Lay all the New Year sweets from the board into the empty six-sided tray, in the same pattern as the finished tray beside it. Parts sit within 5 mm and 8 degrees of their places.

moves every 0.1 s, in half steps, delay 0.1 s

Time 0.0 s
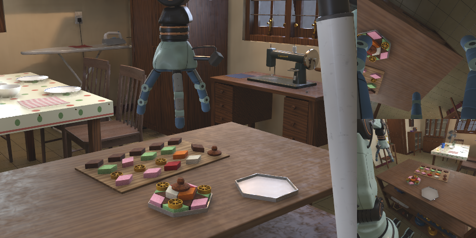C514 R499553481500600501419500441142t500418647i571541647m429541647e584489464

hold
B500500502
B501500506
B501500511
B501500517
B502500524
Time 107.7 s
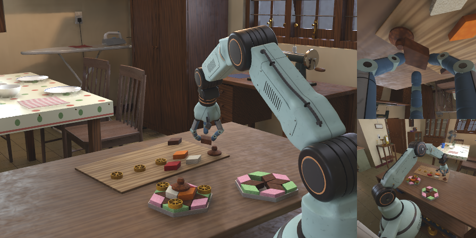C514 R527613637502591542415479549035t500472646i523516647m483510644e547524533

R554492389498536499500
R552496391498536499500
R552498389498538499500
R552502389498538499500
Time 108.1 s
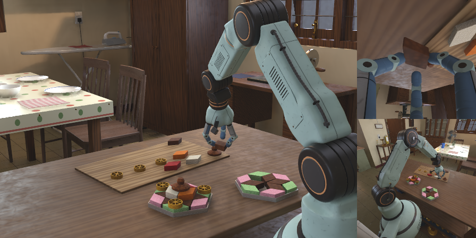C514 R538611613512591539431479570035t500472646i524515647m483510644e549508517

R552504391498536499500
R553506393499536498500
R553508393499536498500
R552512391498536499500
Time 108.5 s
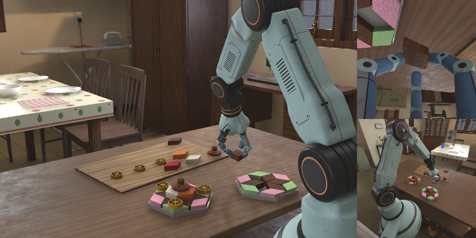C514 R550612589522591535452479585035t500472646i524515647m483510644e551499502

R551516394498536499500
R547524401498534501500
R542530415498530501500
R527530445498520499500
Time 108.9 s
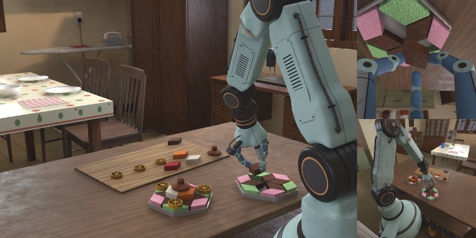C514 R560615568529591529473479594035t500472646i524515647m483510644e554494491

R513526472498510499500
R506516490
hold
hold
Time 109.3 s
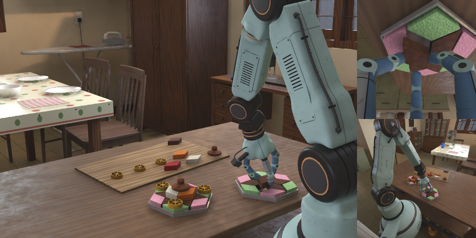C514 R565621558533591524485480597035t500472646i524515647m483510644e553494491

hold
R494502502501498502500
R490504503501496504500
R492508500
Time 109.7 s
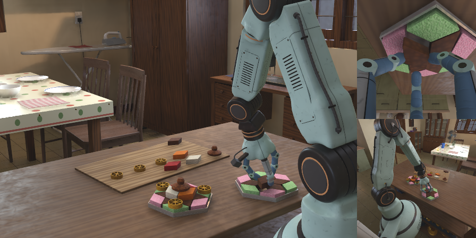C514 R564621558532592525484479597035t500472646i524515647m483510644e553494491

R496512501
R498512501
R500510500
hold
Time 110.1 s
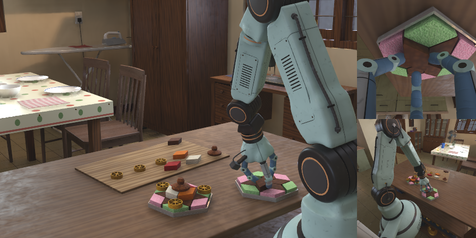C514 R563623558531592525483479596035t500472646i524515647m483510644e552495493

hold
hold
Rt500502500i497495499
R502500499t500500499i499500500
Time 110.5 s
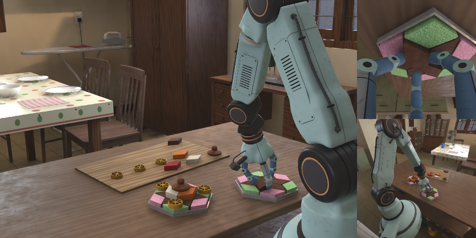C514 R563624558531592525483479596035t500472646i524515647m483510644e552495493

R502498501t500498500i502501500m498501500
Rt500496500i504502500m496502500
R501494502t500489500i510504499m487507501
R501488502t500485501i512506499m484510502
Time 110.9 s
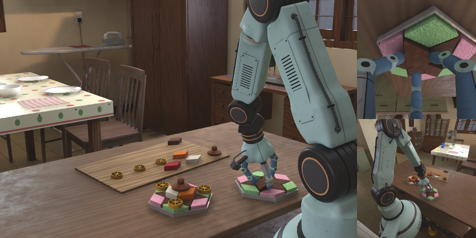C514 R564623558531592525483479596041t500469646i527517648m481511644e552495493

R499478504t500490500i509504499m485509502
R491470515505502503500
R472470551513510509500i501500500
R452478587519516516500m498501500
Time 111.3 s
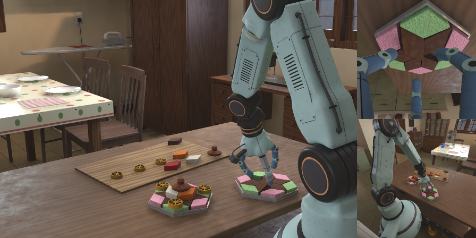C514 R563619560530592526484478596068t500457646i537522647m466520646e554494490

R440486604522518521500
R439490607524520523500
R440494604524520523500t500500501
R437496607525518525500
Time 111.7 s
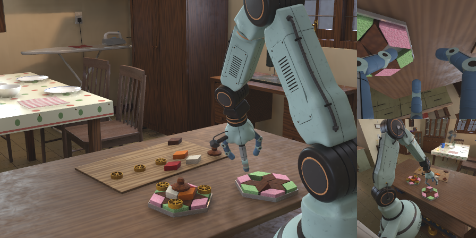C514 R551615580522591536501462593069t500457646i537521647m464521646e551497498

R436498605525518525500
R438498605523518525500
R439498607524516527500
R439500607522516527500
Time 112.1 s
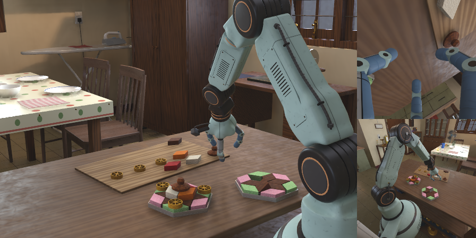C514 R536614606511586550524448582069t500457647i537521647m464521646e547504509

R439502607522516527500
R437502607522516529500
R437502607520514530500
R439502607520512530500
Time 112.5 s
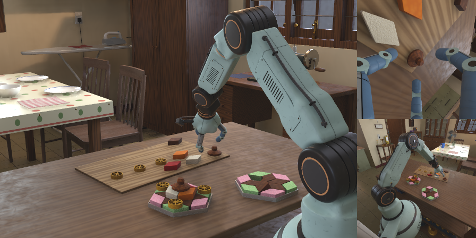C514 R522614630501578562545444570069t500457647i537521647m464521646e543514521

R439504607520512530500
R437506607519512532500
R437508607517512533500
R439508607517512533500
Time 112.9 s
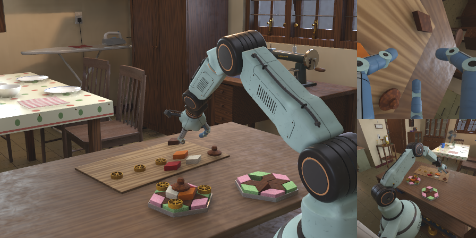C514 R511615650492570571561447559069t500457647i537521647m464521646e540529533

R445510597516510529500
R453512580515506525500
R469514556511504518500
R483512531507502511500
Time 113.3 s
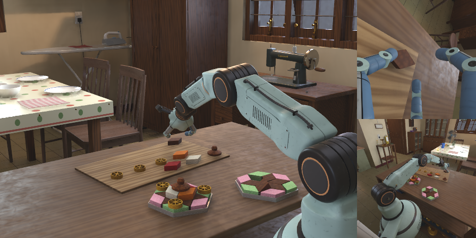C514 R498617672484560579577458548069t500457647i537521647m464521646e539552545

R491506515
hold
hold
hold
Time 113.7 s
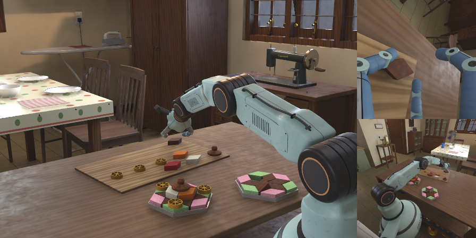C514 R496618675482558580578459547069t500457647i537521647m464521646e539559547

R499508498
R499516498500502500500
R498522499
R500522500
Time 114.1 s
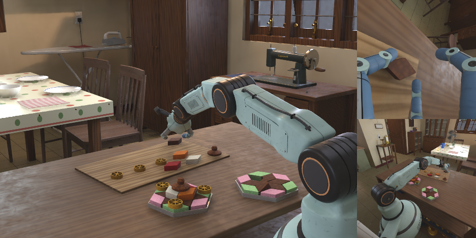C514 R496620675483557580579459546069t500457647i537521647m464521646e539560547

R500520500
R500518500
hold
R500504500
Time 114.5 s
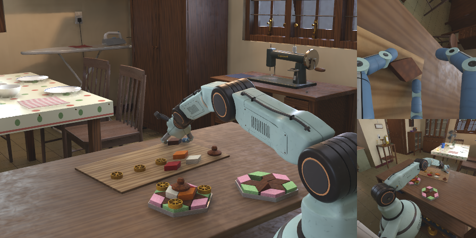C514 R496624675483557580579459546069t500457647i537521647m464521646e538562547

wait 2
Rt500513500i490494500m510494501
Ri489494500m510494501
Rt500513500i489494500m510494500
Rt500509499i489494499m511494499
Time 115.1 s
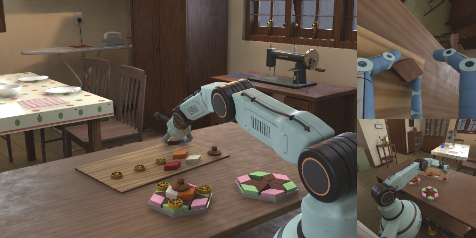C514 R496624675483557580579459546054t500466647i531518647m469518647e538563547

Rt500501499i495497499m501499499
Ri495497500
Rt500504499i499499500m504496499
Rt500508498i495497498m509494497
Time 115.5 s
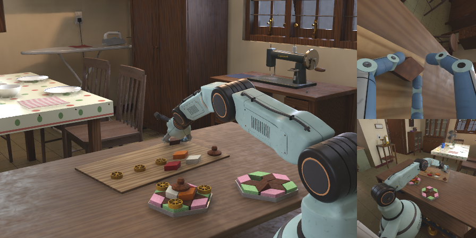C514 R496624675483557580579459546043t500470647i522513646m473517647e538563547

Rt500510498i493496497m512493497
Rm511492496
R500494500m509491496
R500482500i499499499m507489496
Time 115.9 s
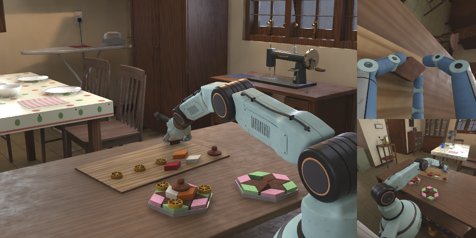C514 R496624675483557580579459546035t500473647i516509644m477518647e538563547

R513472480493498489500
R535470443478496471500
R551470417465492460500
R558478406456486460500
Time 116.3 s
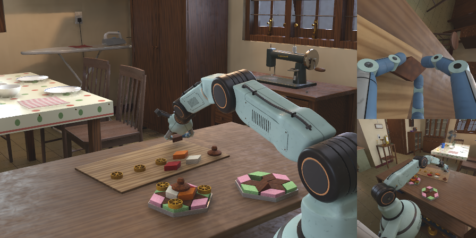C514 R498621672486561578576456549034t500472647i515508643m477518647e538553545

R558488406452480467500m506489496
R560490404450474474500
R560492404450468484500
R561494408453466494500m506488497
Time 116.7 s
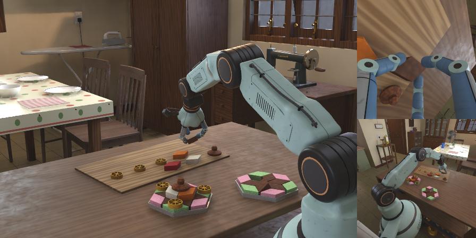C514 R513617648498586550553459574034t500472647i515508643m477518647e542536539

R559496410457464503500
R558496413463462510500
R556496415469464516500
R556498419475466523500
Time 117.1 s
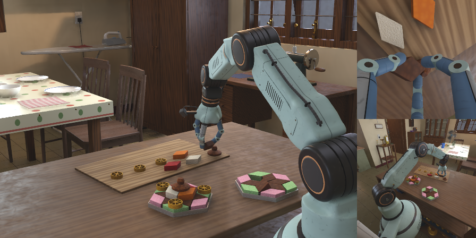C514 R525616628488597521531483594034t500472647i515508643m475517647e551525536

R552500422480466528500
R551502427487468530500
R550502429495470530500
R546502432500474533500
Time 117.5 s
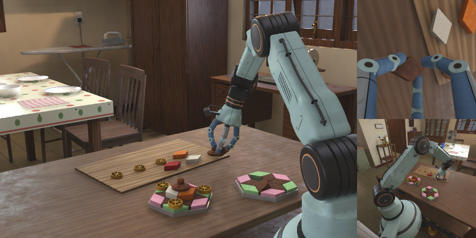C514 R535616613470595504510499599034t500472647i515508643m475517647e562517532

R545502433505478534500
R545504435509480533500
R544504437514482531500
R542506439518484530500
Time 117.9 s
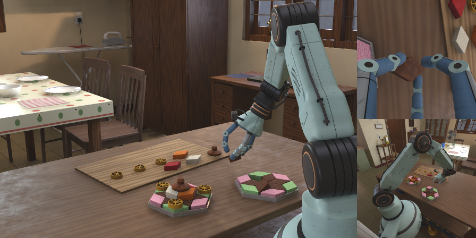C514 R545617596445584498490496599034t500472647i515508643m475517647e573511529

R540506440522486529500
R538508440524490527500
R535508445525492525500
R533510450526494522500
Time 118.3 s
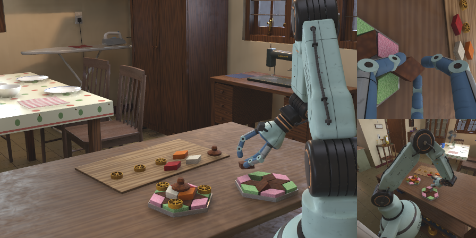C514 R553618583428569504484477596034t500472647i515508643m475517647e584508526

R527512460521496517500
R516510473513498509500
R507508488507500502500
R503504495
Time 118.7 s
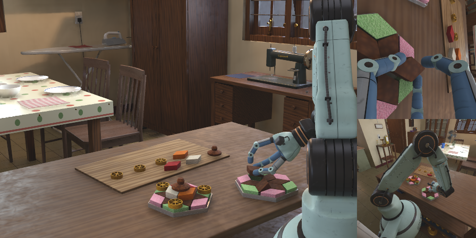C514 R559620574419558512485460590035t500472647i515508643m475517647e592509525

hold
hold
hold
R500498500500490500500
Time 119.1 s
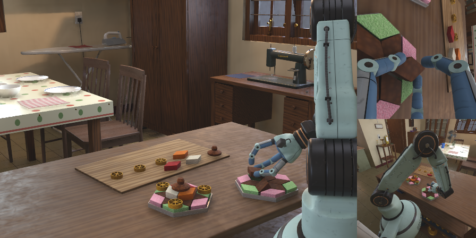C514 R559620573419558513485459590035t500472647i515508643m475517647e593509525

R501496502501476502500
R499496504501462502500
R500498506500450500500
R500498506500442500500
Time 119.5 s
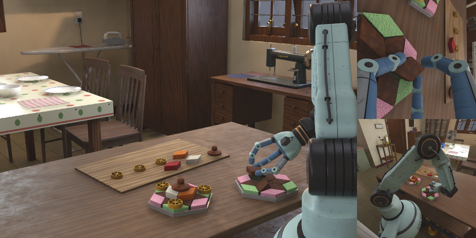C514 R559619573418557496467459585035t500472647i515508643m475517647e593511529

R499498504500440500500
R499500502500440500500
R497500505500440500500
R497500505500440500500
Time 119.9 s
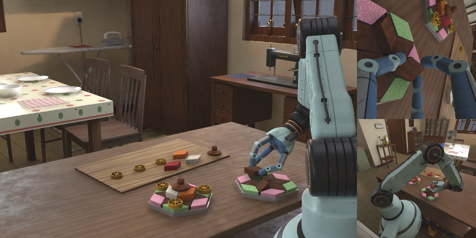C514 R560619573429558460433459562035t500472647i515508643m475517647e589520538

R497500503500438500500
R496500501501440502500
R496500501501440502500
R497500503500440500500
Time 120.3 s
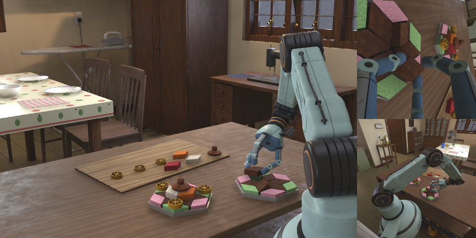C514 R560619573453558433412459525035t500472647i515508643m475517647e581530545

R496500501500438500500
R496500499500438500500
R496500499500440500500
R496502499500440500500
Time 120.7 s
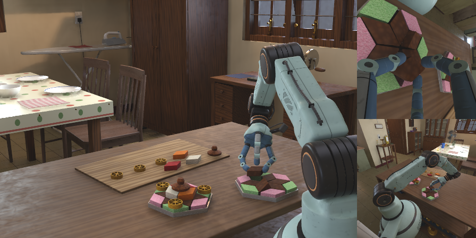C514 R560619573489558419410459483035t500472647i515508643m475517647e569538549

R496502499500440500500
R496500499502440499500
R497500497502440499500
R497500497500440500500
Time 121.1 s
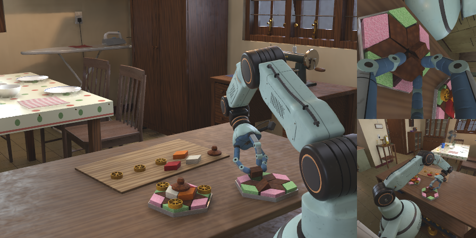C514 R560619573525558423426460446035t500472647i515508643m475517647e557540547

R497500497500438500500
R497500497502438499500
R498502494502440499500
R498502494502440499500
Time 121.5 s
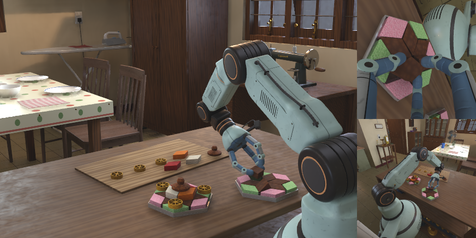C514 R561619573557558442458460418035t500472647i515508643m475517647e545536540

R499500496500440500500
R499500496500444500500
R499502496502450499500
R499502496502462499500
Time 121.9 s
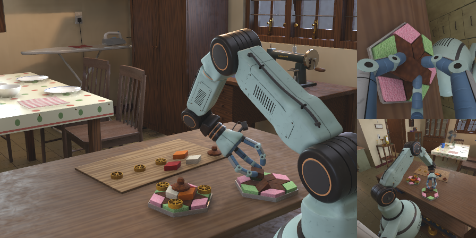C514 R561619573576558472496460408035t500472647i515508643m475517647e536528530

R499502496500476500500
R502502499500488500500
hold
R500500500
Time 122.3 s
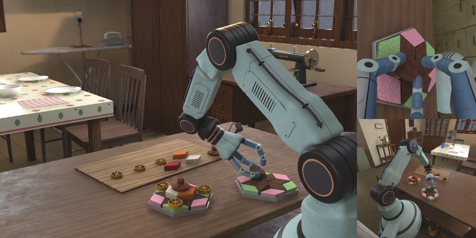C514 R561620573580558484511460409035t500472647i515508643m475517647e533524524

hold
R498500501501498502500
R499502502501494502500
R497506503501490502500
R497510503
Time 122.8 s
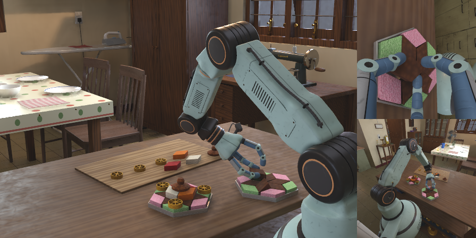C514 R561620573580559486513461409035t500472647i515508643m475517647e533523523

R498512501
R500512500
R500508500
hold
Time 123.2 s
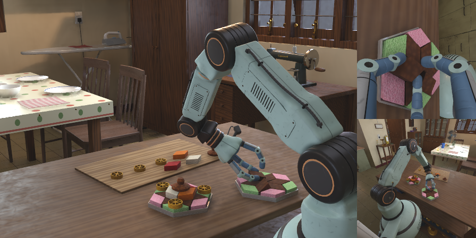C514 R561623574580559489516461409035t500472647i515508643m475517647e532524524

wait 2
Rt500504498m503494498
Rt500501500m501500500
R502498499t500498500i502501500m498501500
R502496499t500496500i504502500m497502500
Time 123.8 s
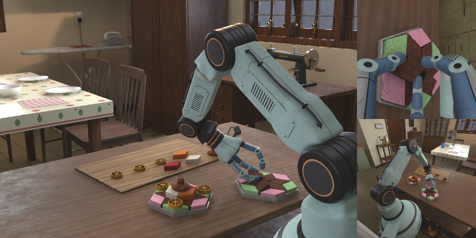C514 R561623574580559489516461409036t500471647i515508643m474518647e532525524

R502492499t500490500i513507502m491504500
R500488500t500486499i518510502m488505499
R500480500t500490499i516510502m492503499
R503470497503500503500t500495500i511507502
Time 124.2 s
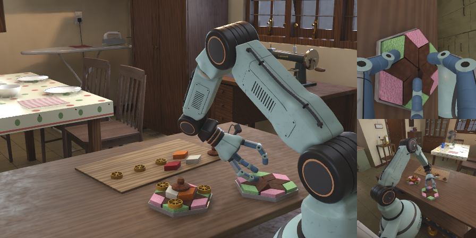C514 R561621574580559489516461409060t500460647i528516645m465522647e533523523

R522460482513500517500m499499500
R539456467525498531500i503502501m500499500
R546470461527500534500
R542490464525500533500
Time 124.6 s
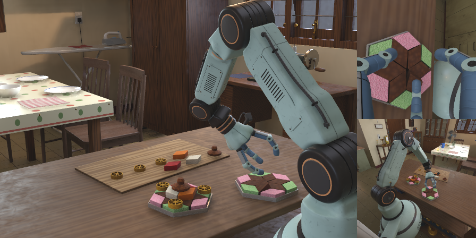C514 R565614571572569495521472406069t500457647i535520647m463521647e540511514

R529506478518500522500
R515512488510500514500
hold
hold
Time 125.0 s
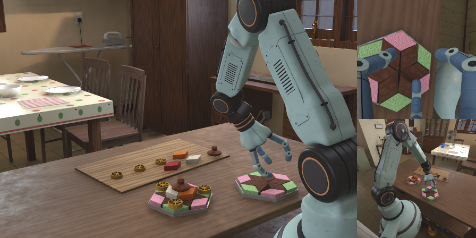C514 R572615565558581506525490404069t500457647i536521647m463521647e548501504

R500500500
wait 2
R502504499
R504510501
R502512501
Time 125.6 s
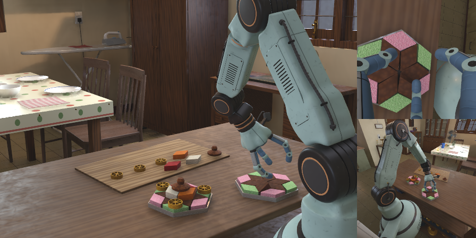C514 R572615565558581506525489404069t500457647i536521647m463521647e549501504

R498510501502500499500
R496508499
R496506499
R496504499
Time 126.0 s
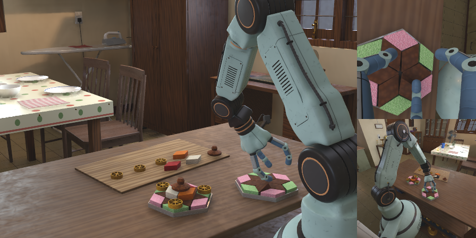C514 R571617565558581507525490404069t500457647i536521647m463521647e548501505

hold
R498500501
R498500501
R498502501
hold
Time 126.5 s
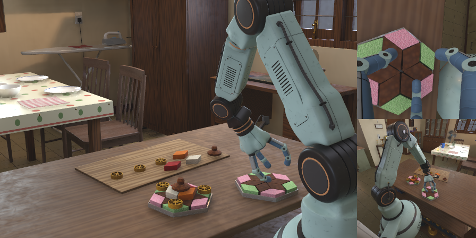C514 R571618565558581507525490404069t500457647i536521647m463521647e547502505

R500502500
R500504500
R500504500
R500504500
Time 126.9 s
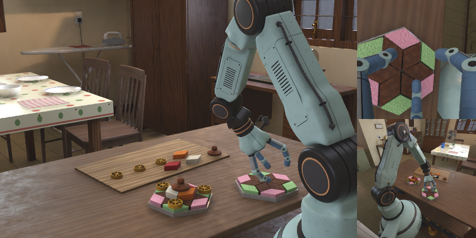C514 R571618565558581507525490404069t500457647i536521647m463521647e547502505

R500504500
R500506500
R500506500
R500506500
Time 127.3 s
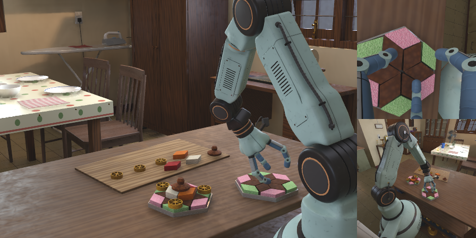C514 R571619565558581507525490404069t500457647i536521647m463521647e547503506

R500504500
R500504500
R500504500
hold
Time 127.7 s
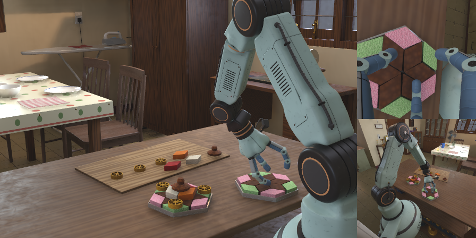C514 R571620565558581507525490404069t500457647i536521647m463521647e546503507

hold
R500492500t500503500i498499500m502499500
R498484501501504502500t500503499i497498499m503498499
R482478509508520506500t500507499i492495499m508495499
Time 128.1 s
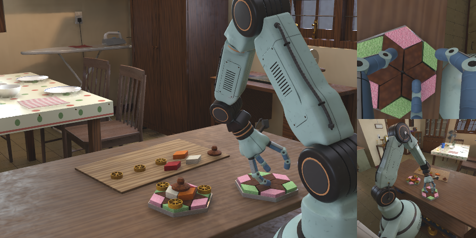C514 R571620565558581507525490404068t500458647i536521647m463521647e547503506

R464474520517536510500t500502500i498499500m502499500
R451480527522548515500t500505499i495497499m505497499
R445488529523554517500t500500501i502501501m499501501
R444494531523556517500
